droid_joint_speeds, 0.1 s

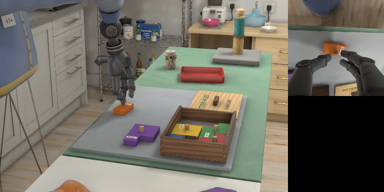R joints 104 23 -106 132 -67 -9 115, 546 29 79, 14 16 -98, 13 98 17, 24, tips 0 -24 176, 15 23 178, -15 23 178. Torso joints 612. Camera 889 -1516 643, -16 93 -34, 98 17 0

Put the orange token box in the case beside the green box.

[-0.10, -0.01, -0.05, -0.04, 0.02, -0.12, -0.04, 0.89, 0.000, 0.017, 0.000, 0.000, -0.021, 0.000, 0.000, -0.018, 0.000, 0.000]
